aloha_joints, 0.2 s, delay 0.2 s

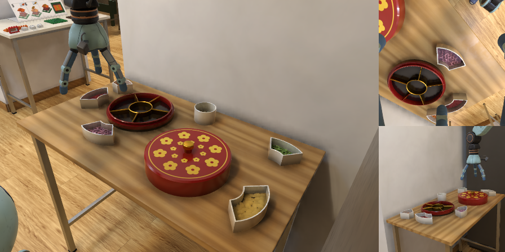R joints 26 -1 123 5 50 -119, 309 -153 247, 0 0 -100, 0 100 0, 142, tips 0 -82 147, 71 41 147, -71 41 147. Torso joints 260. Base. Camera -254 -611 556, 80 28 -54, 35 -94 3
[0.462, -0.015, 2.148, 0.088, 0.875, -2.084, 1.00, 0.000, -0.082, 0.147, 0.071, 0.041, 0.147, -0.071, 0.041, 0.147, 0.260, 0.000, 0.000, 0.000]

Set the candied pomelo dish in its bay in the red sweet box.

[0.463, -0.012, 2.145, 0.088, 0.876, -2.086, 1.00, 0.000, -0.082, 0.147, 0.071, 0.041, 0.147, -0.071, 0.041, 0.147, 0.260, 0.043, -0.063, -0.101]
